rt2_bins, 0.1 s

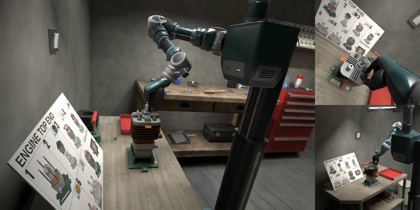R 403 -46 1021, -1 0 -100, 100 -2 -1, 2, tips 15 35 124, 17 57 126, 6 45 63, -10 42 56, -22 41 51. Base. Camera 574 645 1265, -26 -92 -30, -97 23 12

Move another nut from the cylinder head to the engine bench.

0 128 128 129 128 128 128 255 128 128 128 128 128 128 128 128 128 128 128 128 128 128 128 128 128 128
